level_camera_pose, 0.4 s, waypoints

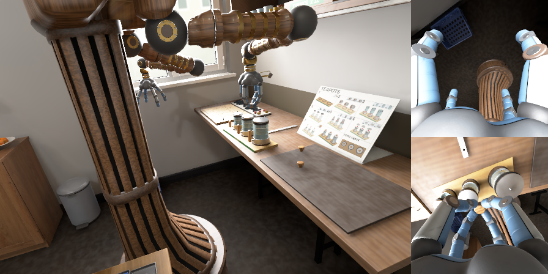R 222 347 1224, 0 100 -1, -69 -1 -72, 20, tips 0 -19 177, 20 0 177, 0 21 178, -20 0 177. L -445 361 1602, 0 100 0, 81 0 59, 195, tips 0 110 179, 110 0 179, 0 -110 179, -110 0 179. Base. Camera 570, -5 39 92, 99 12 0
R555587556500600499431499428020t500500500i500500500m500500500r500500500 L389590650500600500581500559195t500500500i500500500m500500500r500500500 B500500500

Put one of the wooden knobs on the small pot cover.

R543587587500600500465500406005t500519488i471500480m500470480r529500481
